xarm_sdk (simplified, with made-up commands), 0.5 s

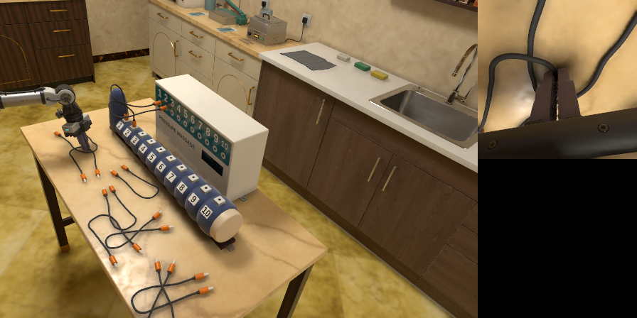R 636 249 817, 13 -19 -97, 81 59 -1, 4. Base. Camera 281 -960 1687, 58 56 -59, 75 -64 13
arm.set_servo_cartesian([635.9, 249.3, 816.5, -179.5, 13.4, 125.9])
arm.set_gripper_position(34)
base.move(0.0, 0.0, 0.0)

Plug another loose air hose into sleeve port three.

arm.set_servo_cartesian([646.6, 257.2, 876.1, -179.4, 13.4, 126.4])
arm.set_gripper_position(2)
